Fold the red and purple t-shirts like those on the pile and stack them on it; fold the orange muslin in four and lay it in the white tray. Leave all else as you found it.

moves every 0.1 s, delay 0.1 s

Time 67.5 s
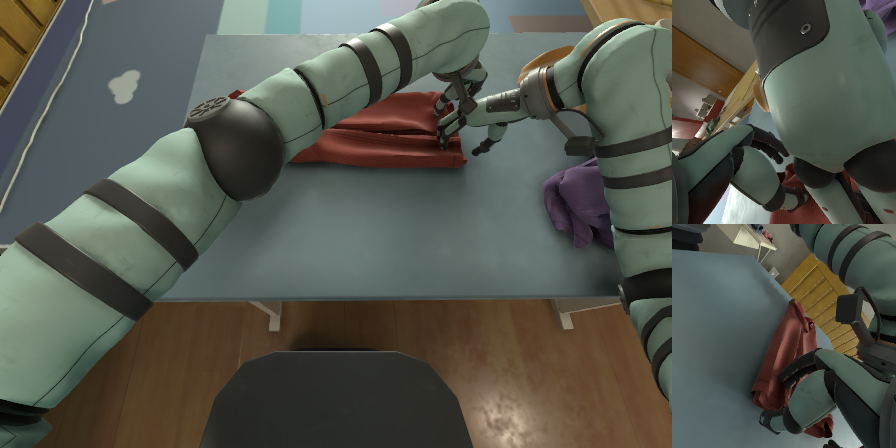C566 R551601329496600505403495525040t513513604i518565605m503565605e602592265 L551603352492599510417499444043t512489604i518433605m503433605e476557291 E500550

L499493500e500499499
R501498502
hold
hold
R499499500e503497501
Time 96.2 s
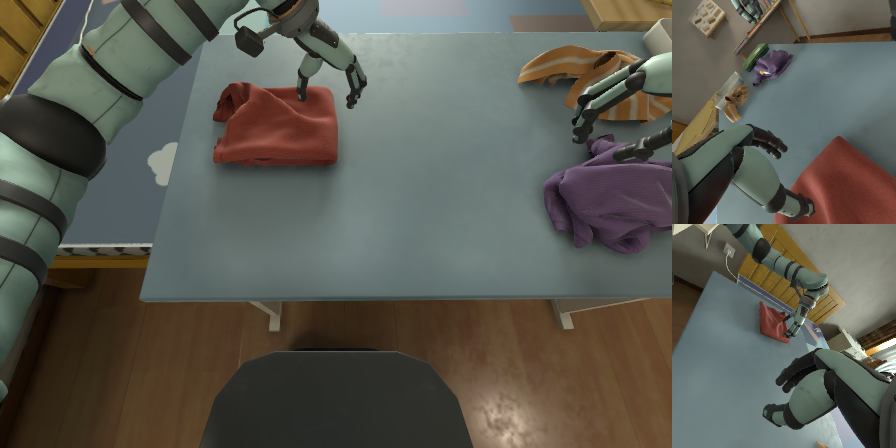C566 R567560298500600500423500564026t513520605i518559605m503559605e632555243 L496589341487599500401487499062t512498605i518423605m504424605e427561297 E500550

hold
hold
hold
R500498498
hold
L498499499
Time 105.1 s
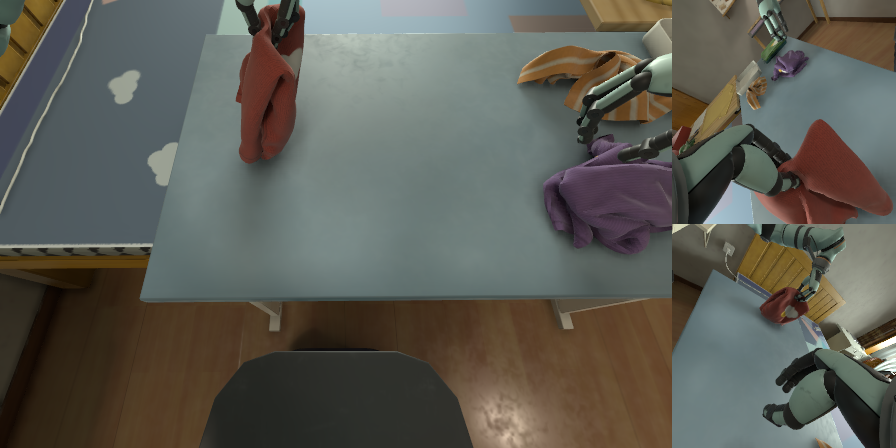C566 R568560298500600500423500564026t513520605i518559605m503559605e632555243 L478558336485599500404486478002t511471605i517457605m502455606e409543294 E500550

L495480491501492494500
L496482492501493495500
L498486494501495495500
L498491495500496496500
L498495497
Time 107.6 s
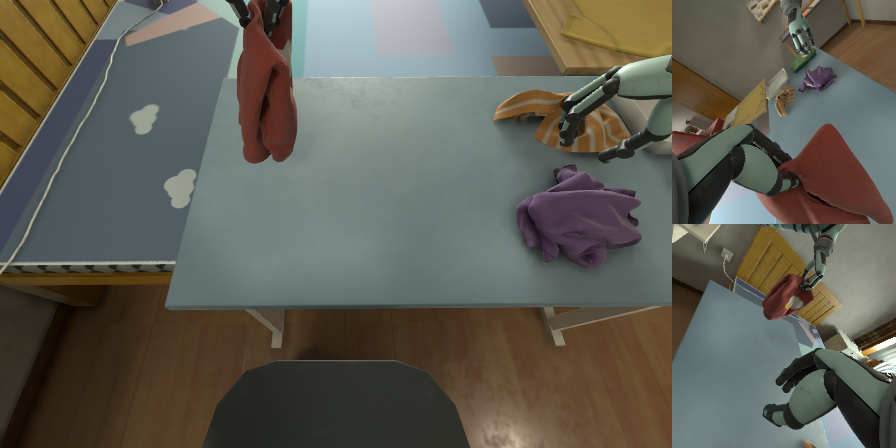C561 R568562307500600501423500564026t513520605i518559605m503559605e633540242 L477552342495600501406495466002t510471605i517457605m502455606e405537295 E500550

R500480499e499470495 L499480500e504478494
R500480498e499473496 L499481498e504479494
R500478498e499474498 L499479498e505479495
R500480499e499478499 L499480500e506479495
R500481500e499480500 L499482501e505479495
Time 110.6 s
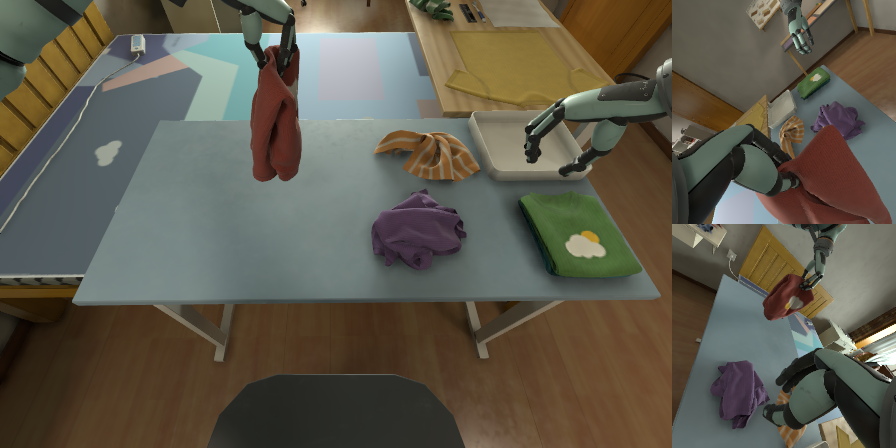C556 R568569319500600500423501564026t513520605i518559605m503559605e632539250 L477559353495600500406495466002t510471605i517457605m502455606e408540301 E500550

B487429499
B486428499
B486429500
B487429500
B487429499
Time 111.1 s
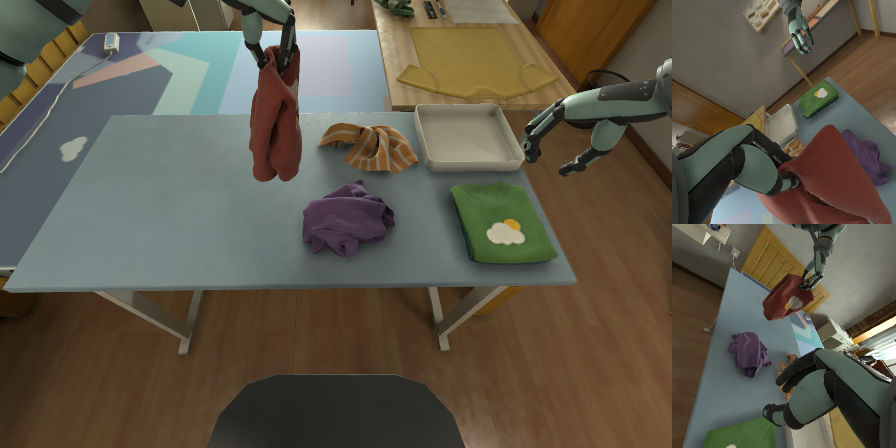C556 R568569319500600500423500564026t513520605i518559605m503559605e632539250 L477559353495600500406495466002t510471605i517457605m502455606e408540301 E500550

B487431499
B487433500
B488435500
B488438499
B488441499
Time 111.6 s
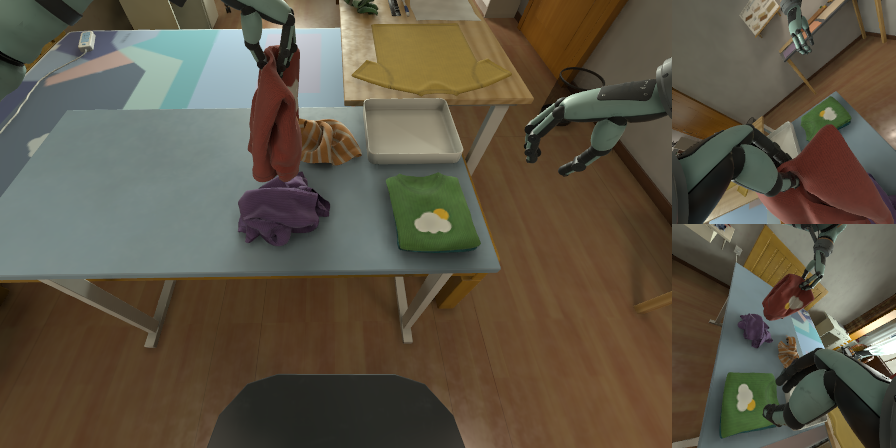C556 R568569319500600500423500564026t513520605i518559605m503559605e632539250 L477559353495600500406495466002t510471605i517457605m502455606e407540301 E500550

B489445500
B491448500
B492453499
B492458499
B493463500
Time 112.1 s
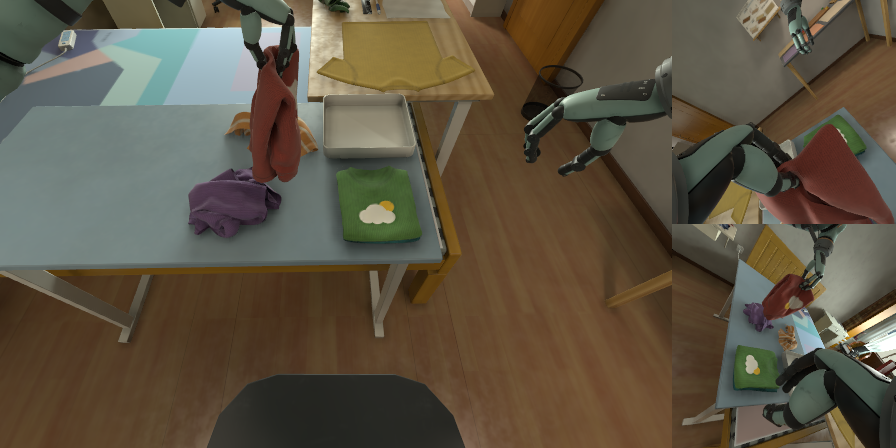C556 R567569319500600499423500564026t513520605i518559605m503559605e631539250 L477559353495600500406495466002t510471605i517457605m502455606e407540301 E500550

B494468500
B495473500
B496479500
B497485500
B498491500
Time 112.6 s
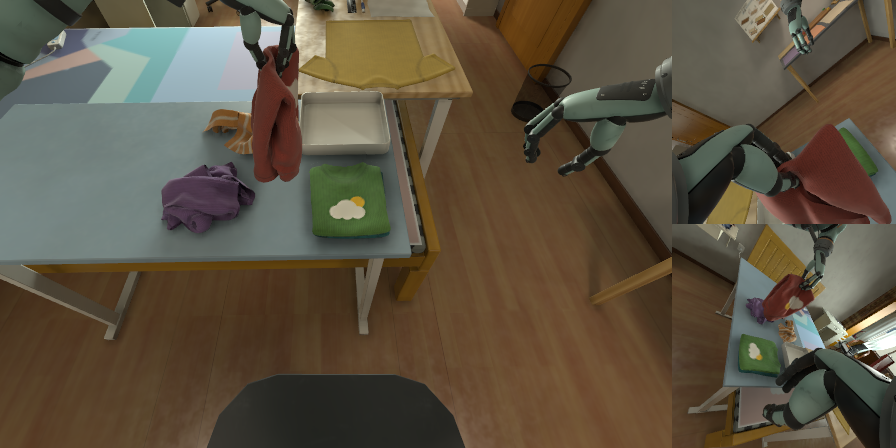C556 R567569319500600500423500564026t513520605i518559605m503559605e631539251 L477559353495600500406495466002t510471605i517457605m502455606e407540301 E500550

hold
hold
hold
hold
hold
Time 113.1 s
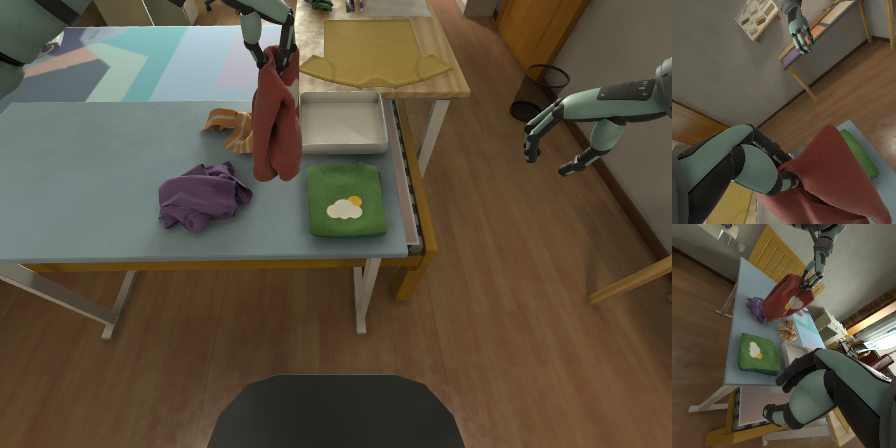C556 R568569319500600500423501564026t513520605i518559605m503559605e632539250 L477559353495600500406495466002t510471605i517457605m502455606e408540301 E500550

hold
hold
hold
hold
hold
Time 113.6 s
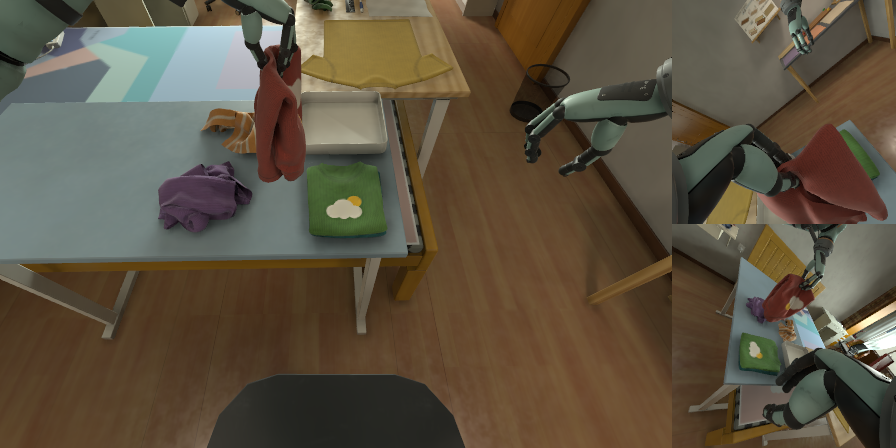C556 R568569319500600500423501564026t513520605i518559605m503559605e632539250 L477559353495600500406495466002t510471605i517457605m502455606e408540301 E500550

L501499501501498500500
L503499503501495499500
L505499506501492499500
L507500508502490498500
L508502510502488498500
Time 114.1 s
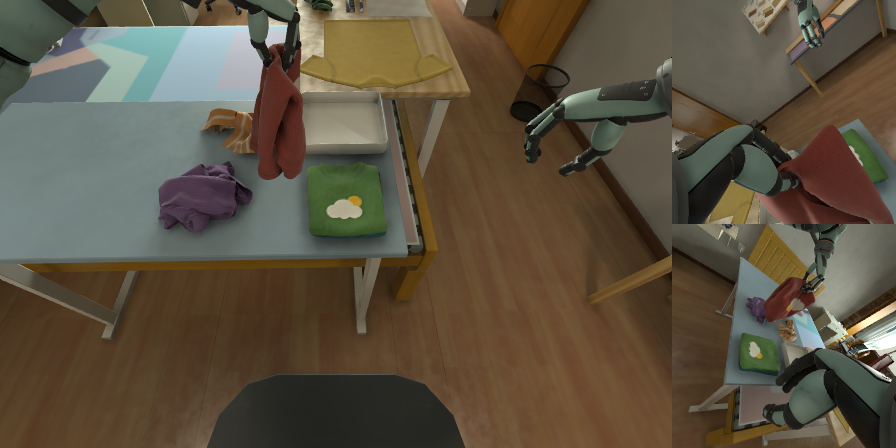C556 R568569319500600500423501564026t513520605i518559605m503559605e632539250 L480559356496600502410497456002t510471605i517457605m502455607e409540301 E500550

L508503512502486498500
L509502512503486498500
L510502511503486498500
L510503511503485498500
L509504511503485498500
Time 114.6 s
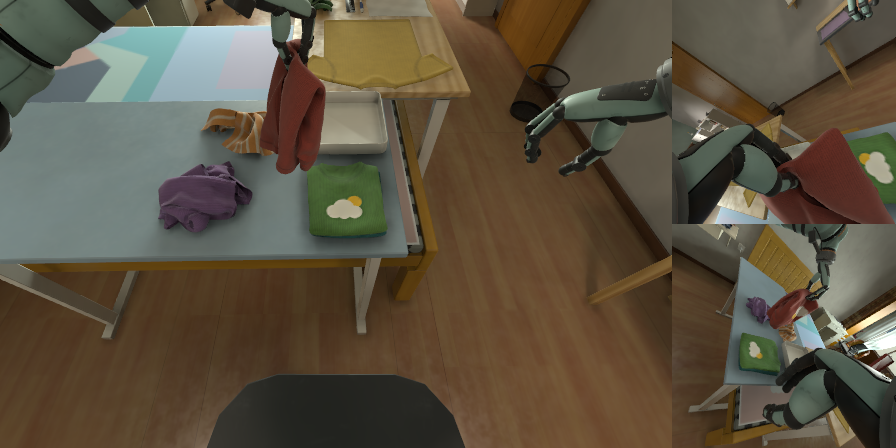C556 R568569319500600500423501564026t513520605i518559605m503559605e632539250 L485562364499600505426502433002t509471605i517458605m502454607e413540303 E500550

L508505510503486498500
L508504509503486498500
L509505509504485498500
L509505509504485497500
L508505508504486497500
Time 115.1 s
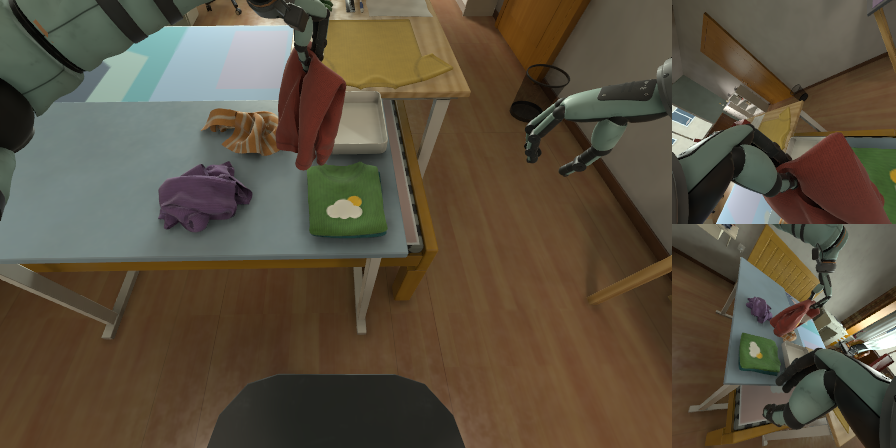C556 R568569319500600500423501564026t513520605i518559605m503559605e632539250 L491565370501600510447508416002t508471605i517458605m502454607e418540305 E500550

L508506508504486498500
L508507508505486498500
L509508508505486497500
L508508507504486497500
L508509507504486498500
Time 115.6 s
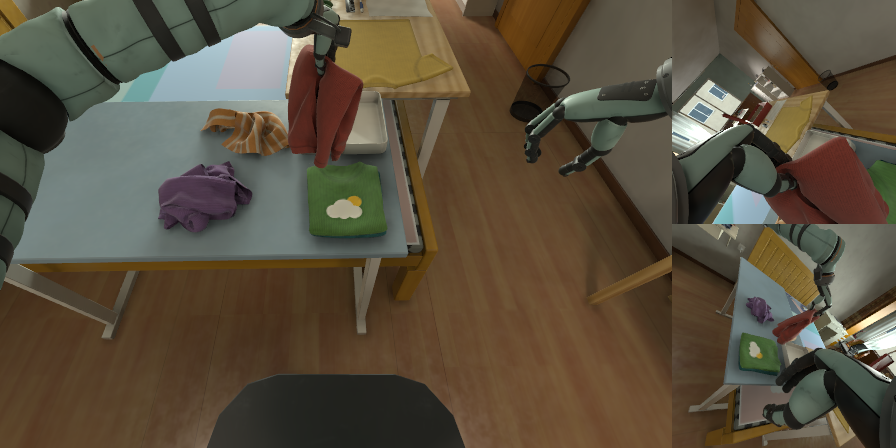C556 R568569319500600500423501564026t513520605i518559605m503559605e632539250 L496570375502599517472517406002t507471605i517458605m502453607e425542307 E500550

L508509507505486498500
L507509506505486498500
L506508505504488498500
L506507504503490498500
L504506503503492498500
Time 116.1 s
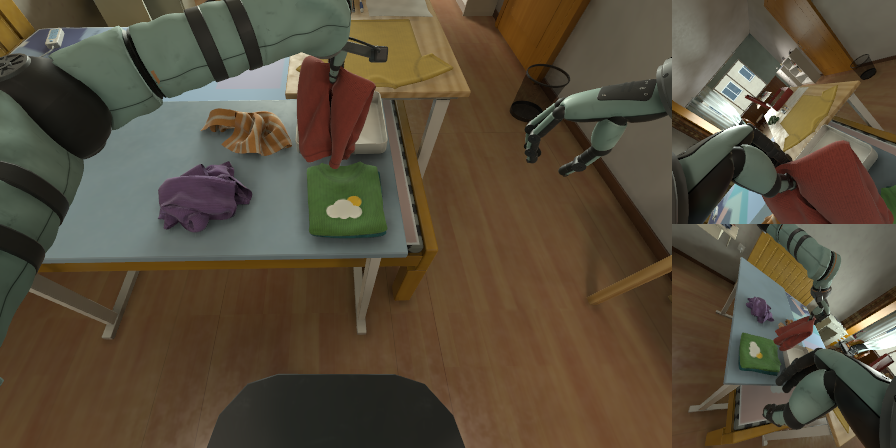C556 R568569319500600500423501564026t513520605i518559605m503559605e632539250 L500576380500597524495524403002t506470604i517459605m502453607e434544308 E500550

L502503501503494499500
L501501500i498519490
L499499499
hold
hold
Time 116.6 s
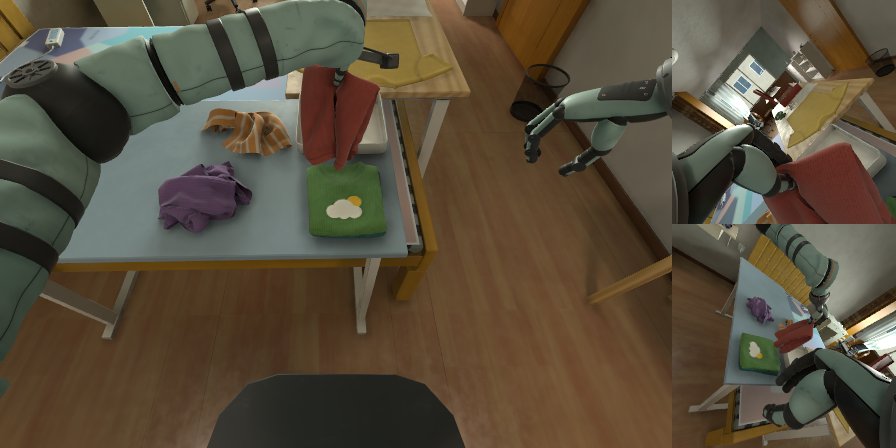C556 R568569319500600500423500564026t513520605i518559605m503559605e632539250 L501577381500596526501526404002t506470604i518459605m502453607e436545308 E500550

hold
hold
hold
hold
hold
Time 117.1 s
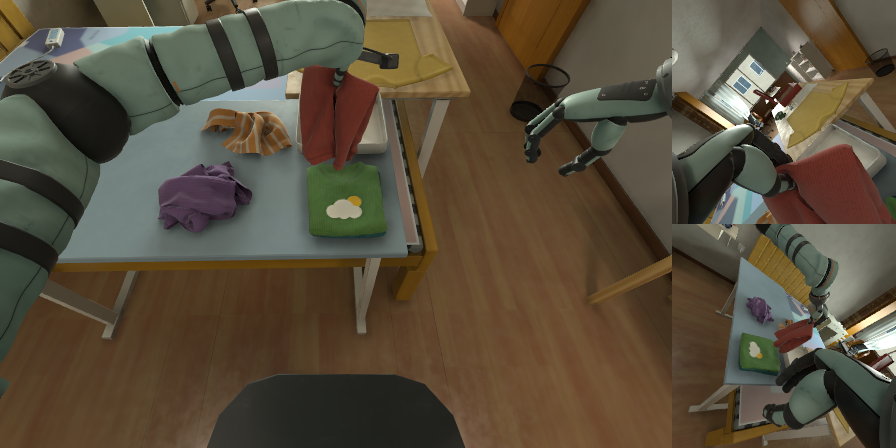C556 R568569319500600500423500564026t513520605i518559605m503559605e632539250 L501577381500596526501526404002t506470604i518460605m502453607e436545308 E500550

hold
hold
hold
hold
hold
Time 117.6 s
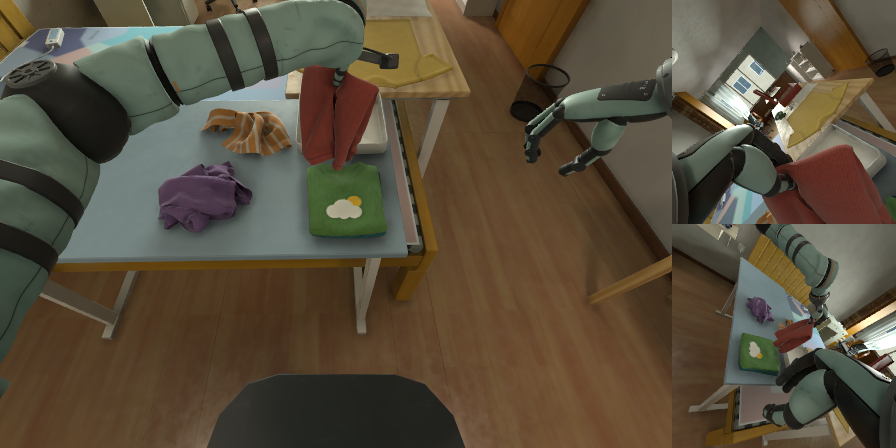C556 R568569319500600500423500564026t513520605i518559605m503559605e632539250 L501577381500596526501526404002t506470604i518460605m502453607e436545308 E500550

hold
hold
hold
hold
hold
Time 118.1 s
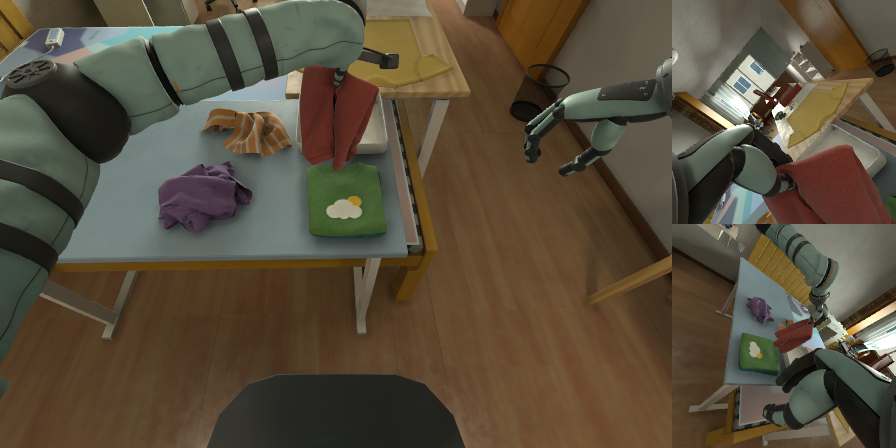C556 R568569319500600500423500564026t513520605i518559605m503559605e632539250 L501577381500596526501526404002t506470604i518460605m502453607e436545308 E500550

L500499501501499499500
L500500505502500498500
L501501508503500498500
L502503510505500498500
L502505511507501497500
L501506511507501496500
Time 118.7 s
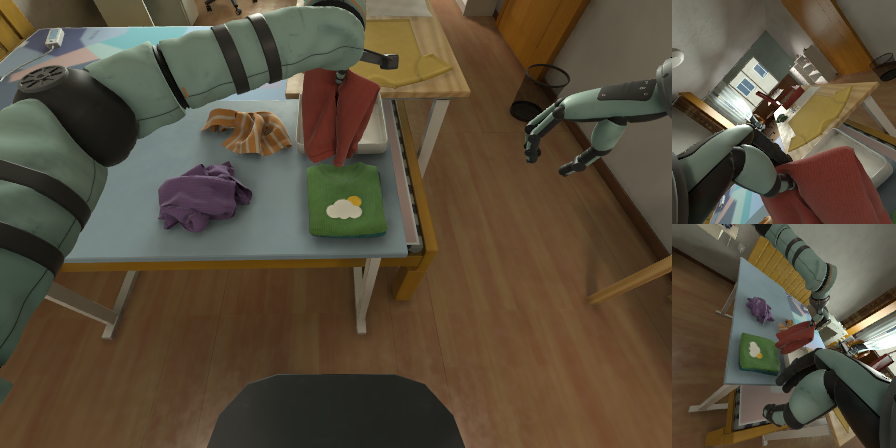C556 R568569319500600500423500564026t513520605i518559605m503559605e632539250 L502579385503595532502532405001t506470604i518460605m502453607e437548308 E500550

L501506508507500496500
L501507505508500496500
L501509502507500496500
L500509500507501497500
L500511498507501498500e498509499
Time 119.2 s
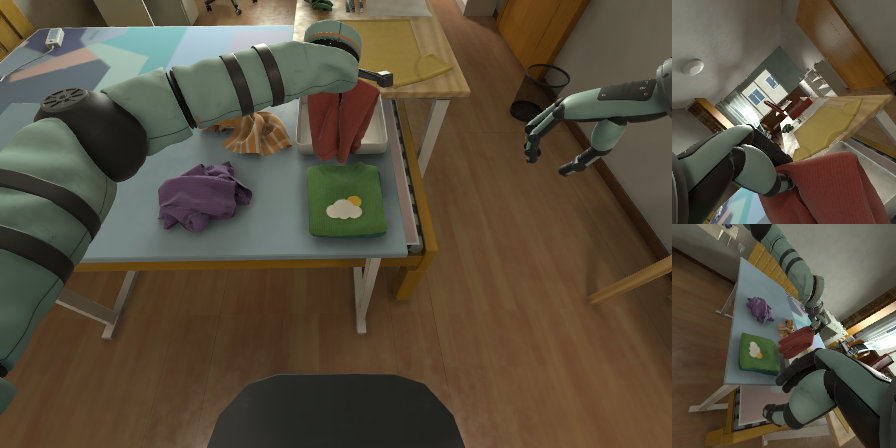C556 R568569319500600500423500564026t513520605i518559605m503559605e632539250 L504584390509590543504543410001t505470604i518460605m502453607e437554308 E500550

L500511497506500498500m502516492
L500511496505500498500
L499510495504500498500
L499508495503500499500
L499505495502500499500
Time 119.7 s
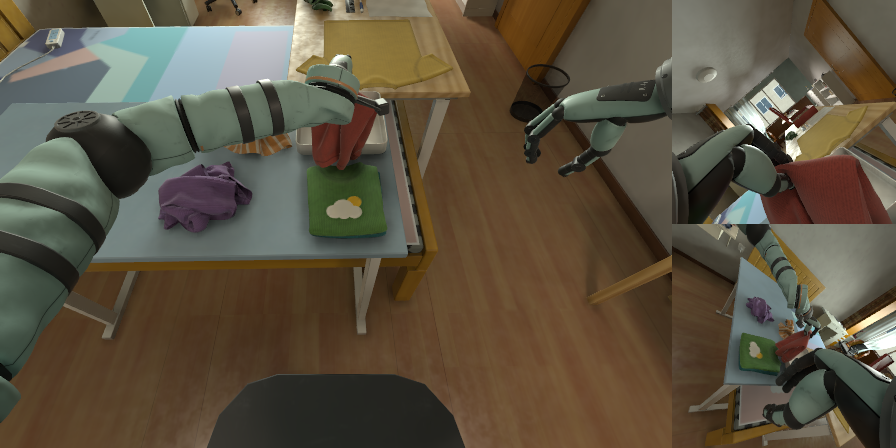C556 R568569319500600499423500564026t513520605i518559605m503559605e632539250 L504590389512585552505552414001t506469604i518460605m505452608e435559307 E500550

hold
L499499498501500500500
hold
hold
hold
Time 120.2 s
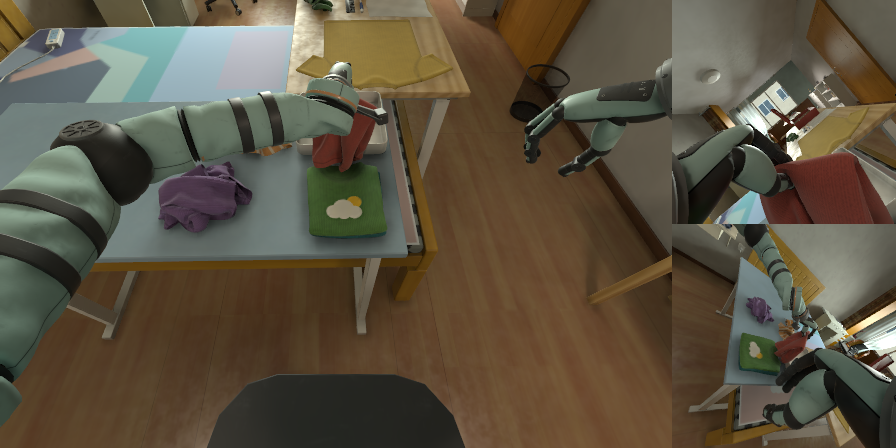C556 R568569319500600500423500564026t513520605i518559605m503559605e632539250 L504592388513584553505553415001t506469604i518460605m505452608e435560307 E500550

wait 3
L499499496
L499500492501500500500
L498501488502500500500
L499502484503500500500
L499503481504500500500e494508498
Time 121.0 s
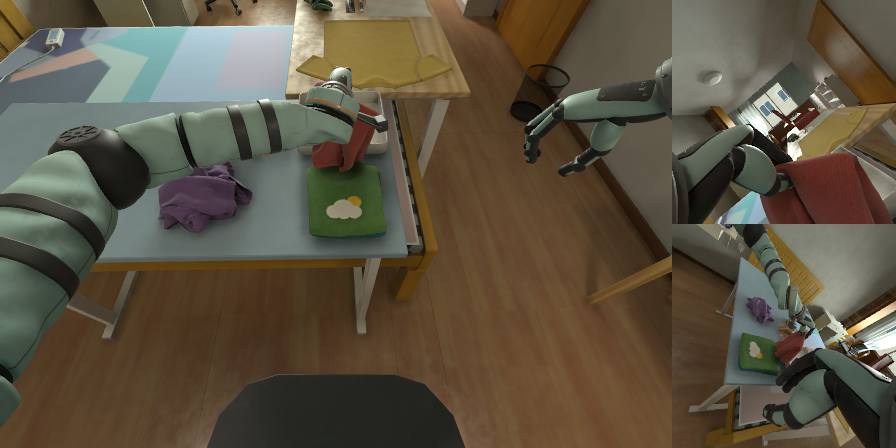C556 R568569319500600500423500564026t513520605i518559605m503559605e632539250 L504593383513582555505555417001t506469604i518460605m505452608e432563306 E500550

L499504480504500500500e494508498
L499505479504499500500e495511497
L499506479504499501500
L500506479504500501500
L500506479504500501500
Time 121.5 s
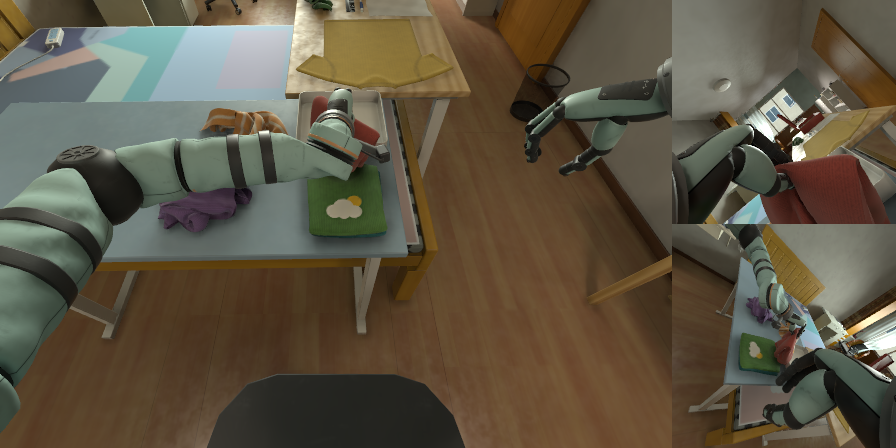C556 R568569319500600500423500564026t513520605i518559605m503559605e632538250 L504596373511578562505561421001t506469604i518460605m505452608e429568304 E500550

L499507479504499501500t510469485
L499507479504499501500e499512495
L500507480504499501500e500511496
L500508480504499501500e501513495
L499509481504499501500
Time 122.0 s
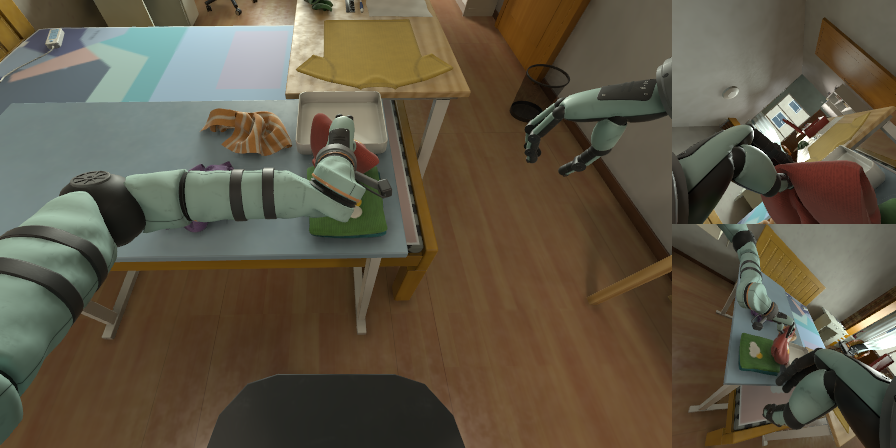C556 R568569319500600499423500564026t513520605i518559605m503559605e632539250 L505601362509573567505567426001t506469604i518460605m505452608e428576301 E500550

L499510482504499501500
L499511481504500502500
L499512482504500502500
L500513483504499501500
L500513483504499501500e504513493
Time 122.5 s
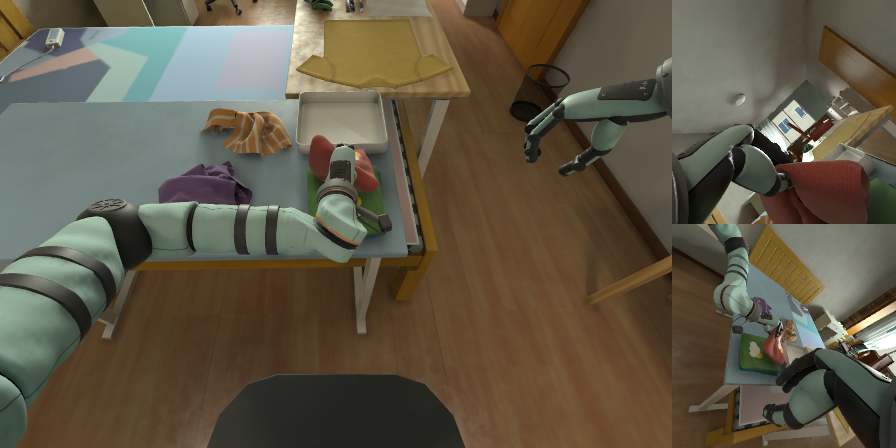C556 R568569319500600500423500564026t513520605i518559605m503559605e632539250 L505608353506568573504573431001t506469604i518460605m505452608e428585297 E500550

L499513484504499501500e503511494
L499514485503499501500e503512493
L500515486503499501500e504512492
L500516486503500501500
L499517487503500501500
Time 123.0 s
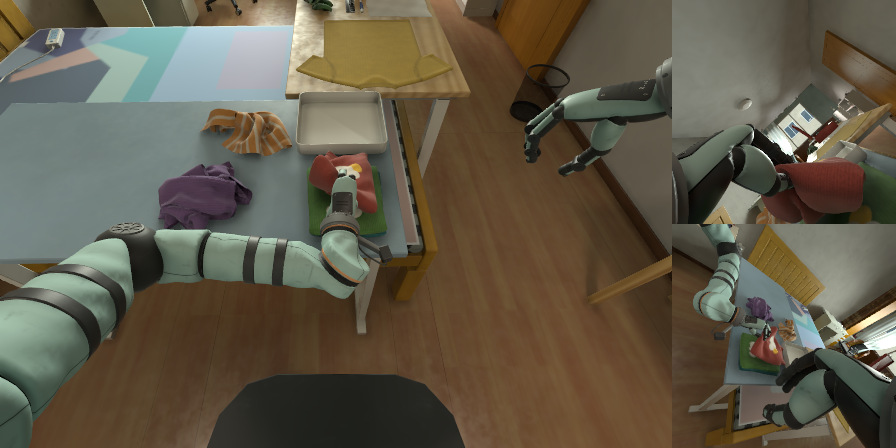C556 R568569319500600500423500564026t513520605i518559605m503559605e632539250 L505616345504564577503577436001t506469604i518460605m505452608e430592293 E500550

L499517489503499502500
L499517490503499502500
L500517491504499502500
L499516492503499501500e507508495
L499514494502499501500
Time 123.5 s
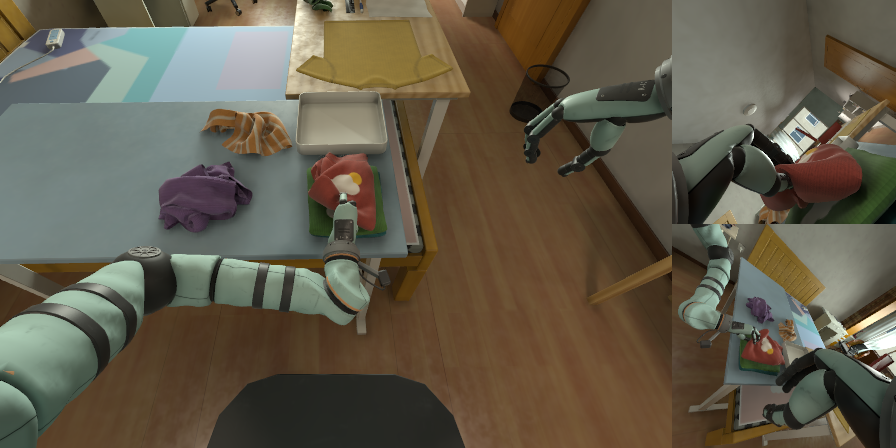C556 R568569319500600500423500564026t513520605i518559605m503559605e632539250 L505626341500559581501581441000t506469604i518460605m505452608e433598288 E500550

L499511495502500501500
L499507497502500501500
L499502498
hold
L500499499
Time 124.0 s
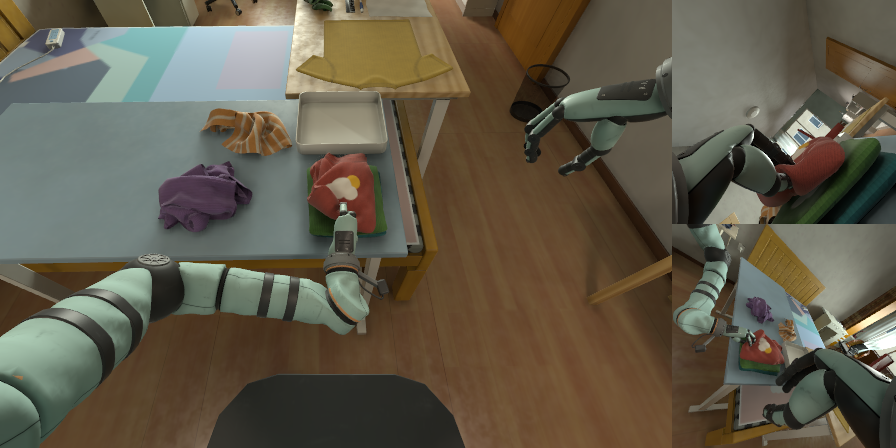C556 R568569319500600500423500564026t513520605i518559605m503559605e632539250 L505630340499557582501582443000t506469604i518460605m505452608e434600287 E500550

hold
Lt510470486
Lt509480492i499508496m499509494
L499498499t507502500i500490501m498492499
Lt507517501i500480501m499482499
Lt507521501i500477500m499486498
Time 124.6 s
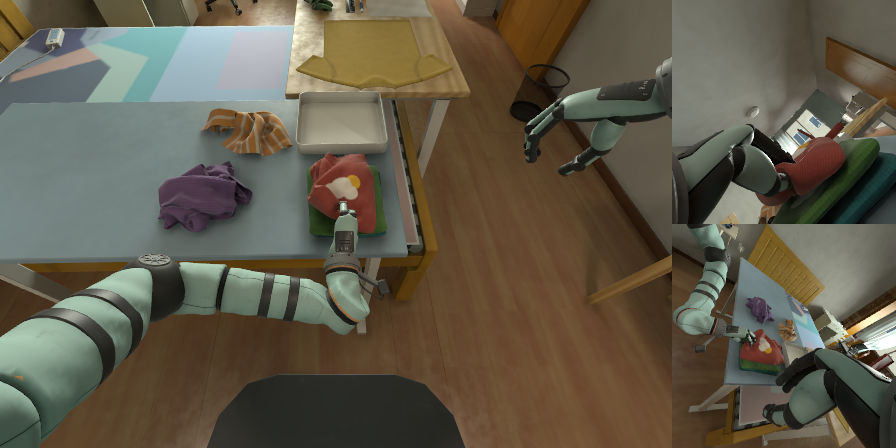C556 R568569319500600500423500564026t513520605i518559605m503559605e632539250 L505630340499557582501582443011t510471604i518452606m504445607e434600287 E500550

Lt504521500i499480499m500488497
Lt503515498i499490499m500496498
Lt502512498i499497499
Lt502512499i500501500
Lt501508500
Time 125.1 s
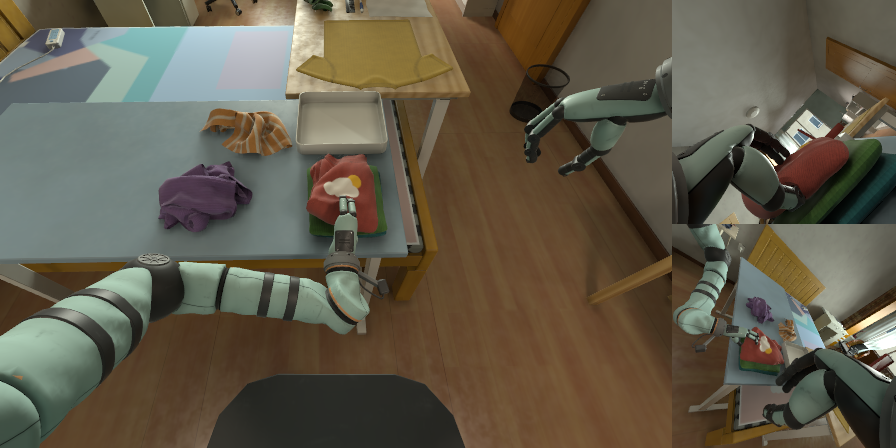C556 R568569319500600500423500564026t513520605i518559605m503559605e632539250 L505629340499557582501582443040t513486603i517434605m503434605e434600287 E500550

Lt500496501i500505500m500502500
Lt500487500i500509499m500505499
Lt501482498i500512498m500507499
L499498499t501486498m500506499
L499497499t500494499m500505499
L499497499t500501501i500501501m500504500
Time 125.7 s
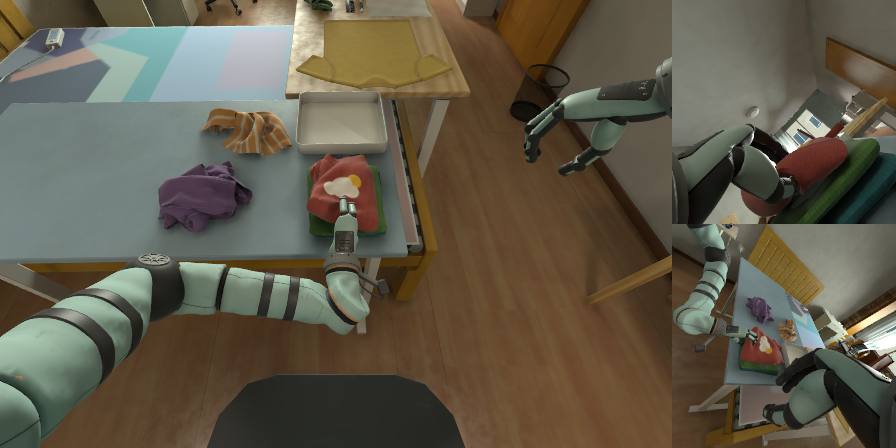C556 R568569319500600500423500564026t513520605i518559605m503559605e632539250 L505630340499557582501582443014t514470602i518446603m503441604e434600287 E500550

L499496498t499504501i500499501
L499496498t499505502m500501501
L499496499m500501501
Li500499501
L499497499
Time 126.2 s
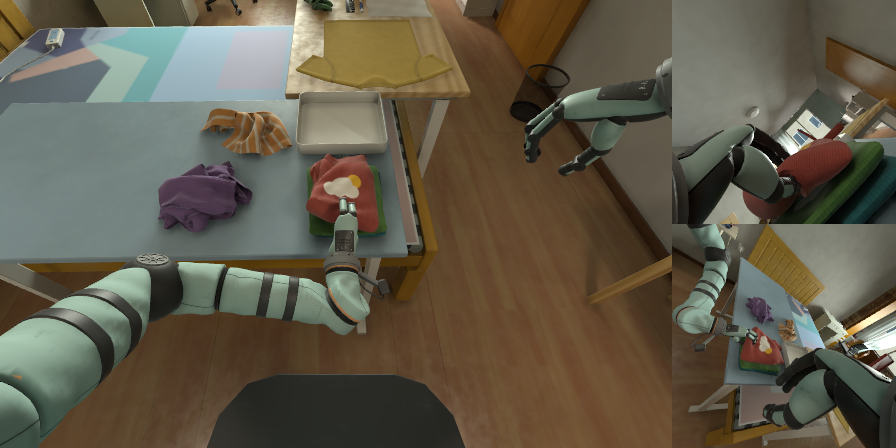C556 R568569319500600500423500564026t513520605i518559605m503559605e632539250 L505628339499557582501582443018t513475604i518445604m503444605e434600287 E500550

L499497499m500501500
hold
L499498499
hold
Lt500501500
hold
L499498498
L499497495499500500500
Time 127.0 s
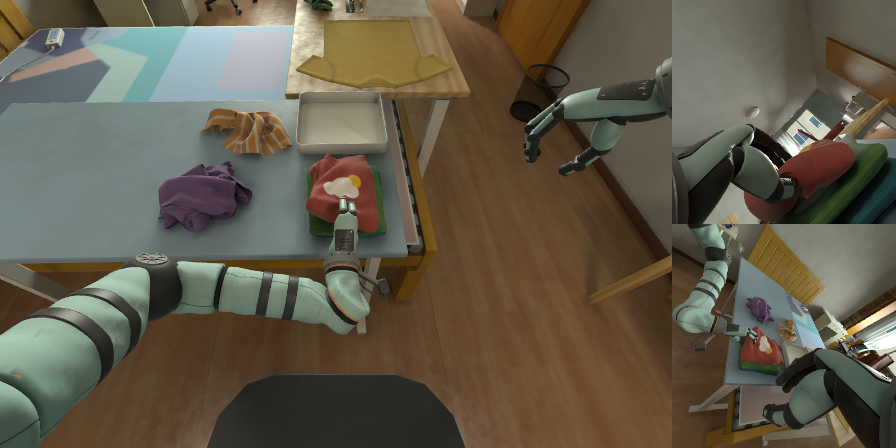C556 R568569319500600500423500564026t513520605i518559605m503559605e632539250 L505628339499557582501582443019t513477604i518445605m503445605e434600287 E500550

L499496491498500500500
L499495486498500500500
L498493481497500500500
L498491480496500500500t500503500i500497500m500497500e496504496
L497490481495500500500t500508500i500492500m500491500e496503497
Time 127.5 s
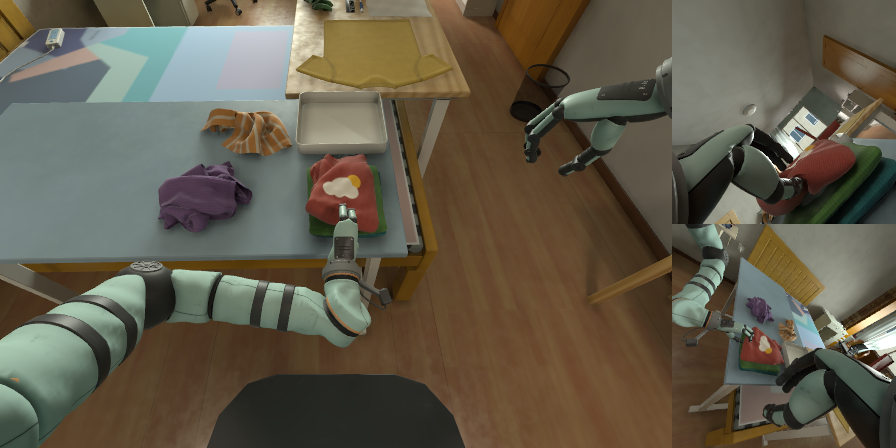C556 R568569319500600500423500564026t513520605i518559605m503559605e632539250 L504625331499562579500579438020t512477604i518444605m503445605e431602285 E500550

L496489484495501501500t500510500i500490500m500490500e494501498
L495487488494502502500e491497500
L491486491494502503500e488495502
L488485492494503503500e485493503
L485485493493503503500e482492504
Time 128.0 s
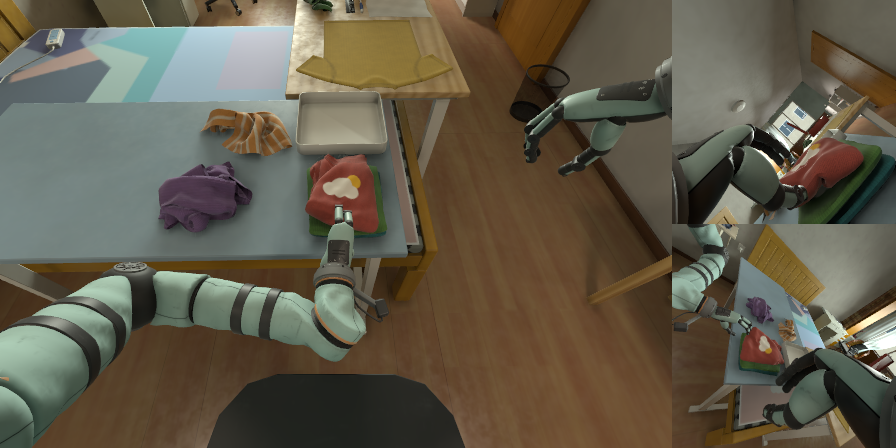C556 R568569319500600499423500564026t513520605i518559605m503559605e632539251 L501619325500571571495571430040t512487604i518434605m503435605e425600285 E500550

L483484493493503503500
L480483494493503503500
L478482496493503503500
L478483497494503503500e476484502
L480484497495502502500e479484503
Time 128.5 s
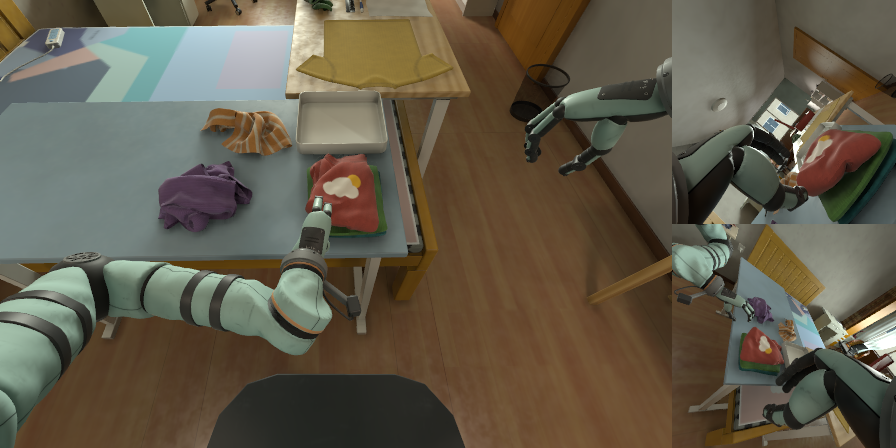C556 R568569319500600500423500564026t513520605i518559605m503559605e632539250 L491611322500579561486560421040t512487604i518434605m503435605e413594286 E500550

L484487498496502502500e484487502
L488491499
hold
L498498499500500500500
hold
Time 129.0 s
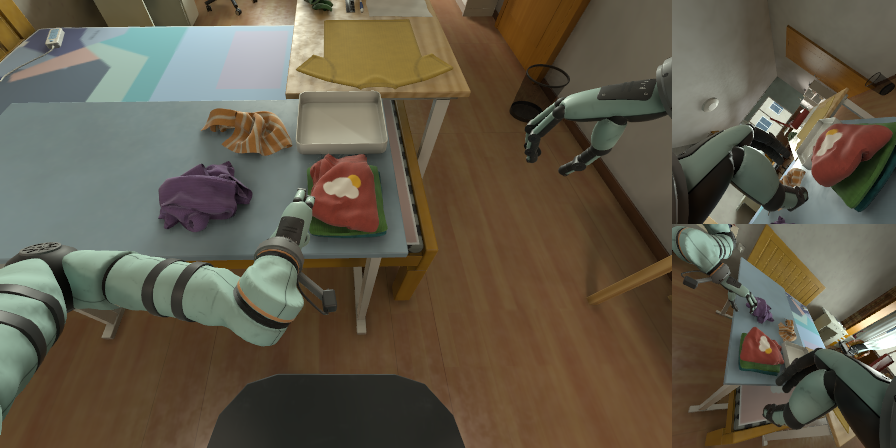C556 R568569319500600500423500564026t513520605i518559605m503559605e632539250 L486607321500582558483557419040t512487604i518434605m503435605e407590286 E500550

hold
R496502500t500494500i500506500m500506500 L498499500500501500500t500506500i500495500m500494500
R493506502501501501500t500489500i500511500m500511500 L497499501499502499500t500511500i500489500m500488500
R489509505t500488500i500512500m500512500 L496499502499503499500t500516500i500484500m500484500
R486513506501502501500 L496499503499504499500t500513500i500487500m500487500
R483517507502502502500 L496499504499505499500
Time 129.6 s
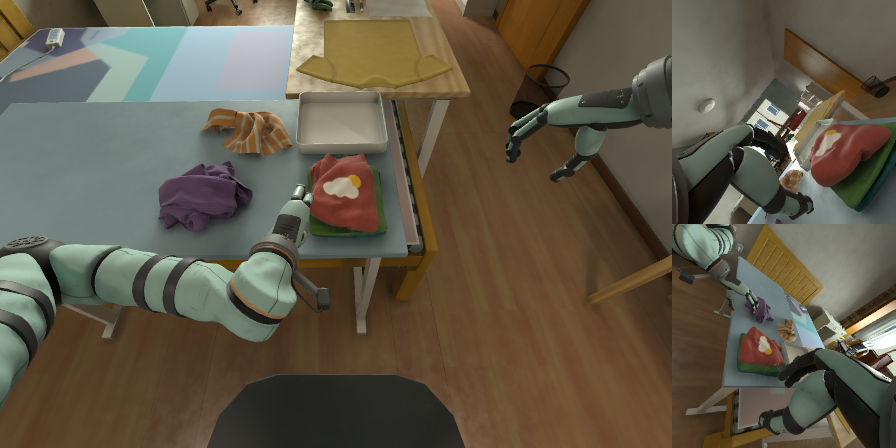C556 R564574321499600500424499565049t513509605i518570605m503570605e631544255 L485608323503582556480556419069t512501604i518419606m503420605e404586287 E500550

R481519508503502502500t500498500 L496500504499506498500
R480520508503503502500 L496501505499507498500
R480519508502503502500 L496501506499507498500e487478503
R480520507502502502500 L496502506499506498500e489479502
R480520507502502502500 L497502506499506498500
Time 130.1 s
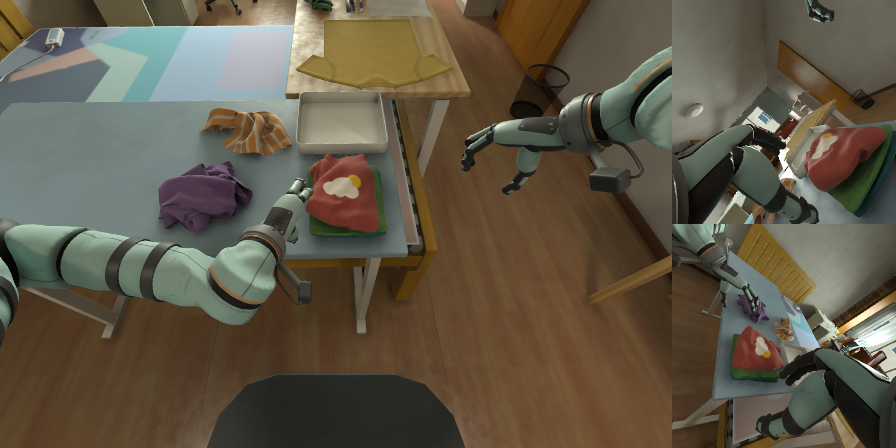C556 R553585326495600504428494569052t513507605i518571605m503572605e628555263 L483609326512583554473555421075t512505604i518417605m503417605e397575288 E500550

R480520507503503502500 L498502506499507498500
R480520506503503502500 L498503506499507498500
R480520506502502502500 L498503506499507498500
R481520506502502502500 L498503507499506499500
R480520506503503502500 L499503507499506499500
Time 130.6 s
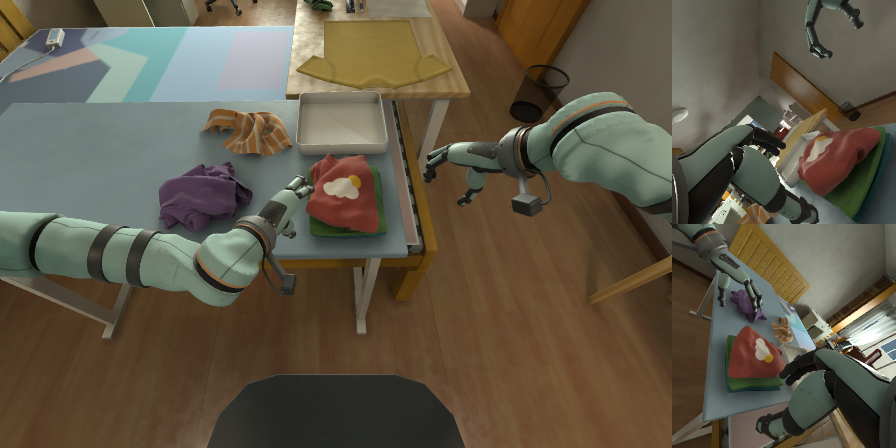C556 R543598331492599508431489572052t513507605i518571605m503572605e622568269 L483612330521584551465555424075t512505604i518417605m503417605e393569287 E500550

R480520506503503502500 L499503507499507498500
R480520505503502502500 L500504508499507499500
R480520505503501502500 L500504508499506500500
R480520504503501502500 L502505508500506500500e501493504
R480520504503501502500 L503507509500507500500
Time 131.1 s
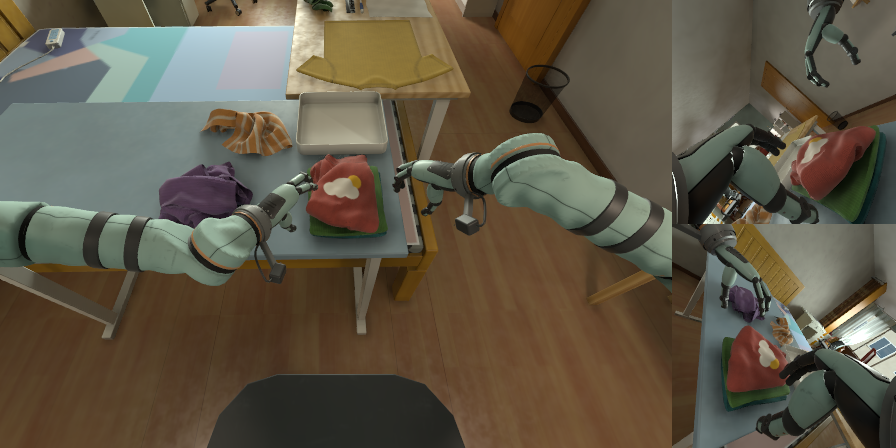C556 R532609334488598513434483573052t513507605i518571605m503572605e614582273 L484615335528584547456554428075t512505604i518417605m503417605e392565288 E500550

R480520504503501502500 L504507509500507500500
R480520504503501503500 L504507509500506500500
R482518503503501502500 L504507509500506500500
R484515502503501502500 L504507508500505500500
R488512501 L504505506500504500500
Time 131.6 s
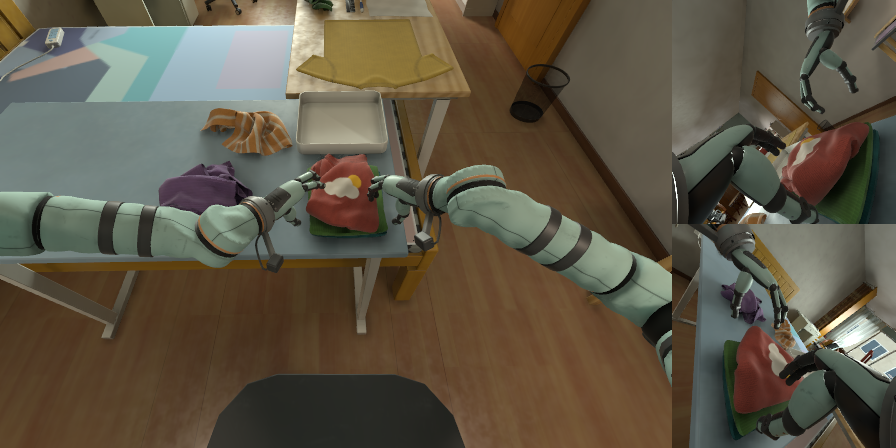C556 R521620337485597518436476573052t513507605i518571605m503572605e605593273 L486619340533584543448554434075t512505604i518417605m503417605e394565289 E500550

R492507500501500501500 L503503503
R496502500 L501500501500501500500
hold
hold
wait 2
R500499499 L501499499
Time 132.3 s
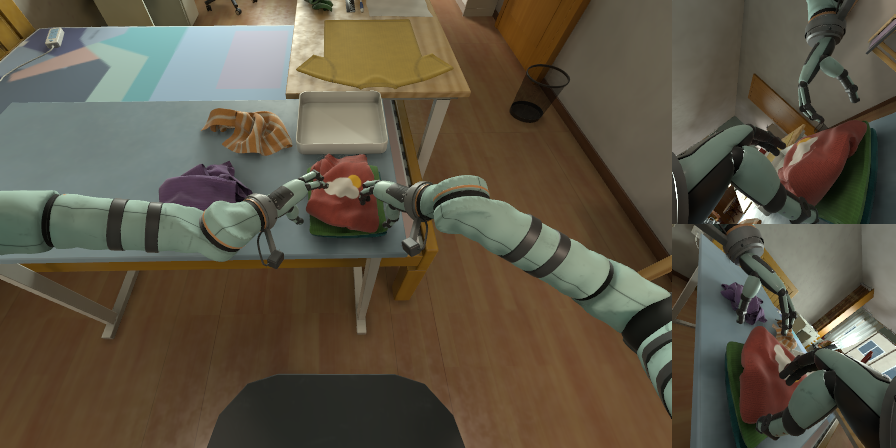C556 R519623337484597518437475573052t513507605i518571605m503572605e603595273 L487620341534584542447554435075t512505604i518417605m503417605e394565289 E500550

hold
hold
hold
R500500499 L500499499
R500501499 L500501499
R500503499 L500503499
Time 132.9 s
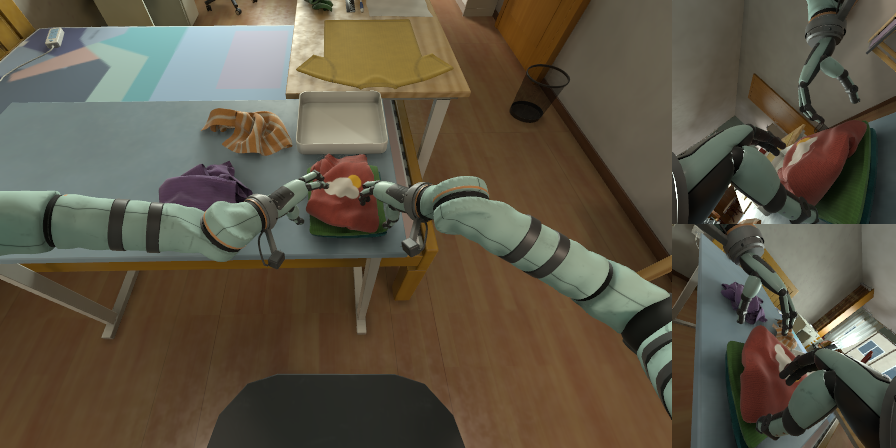C556 R519623337484597519437475573052t513507605i518571605m503572605e603596273 L487621341534584542447554435075t512505604i518417605m503417605e395566289 E500550

R500505499 L500504499
R500507499 L501505499
R500508499 L501506499
R500508499 L500507499
R500508499 L500506499e502504500
